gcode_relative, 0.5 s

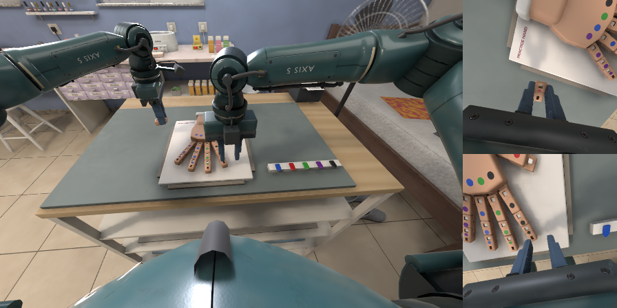R 405 -24 72, 1 1 -100, 4 -100 -1, 27. L 570 181 89, 1 0 -100, -99 -11 -1, 19. Base. Head -4 45. Camera 110 -6 376, 70 -5 -71, -8 -100 0

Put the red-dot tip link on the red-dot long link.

T1 G91 G1 X-2.5 Y-132.6 Z-1.0 A0.0 B0.1 C-1.0 S27.4
T2 G91 G1 X-14.8 Y-71.3 Z4.0 A-0.2 B0.5 C46.9 S0.4
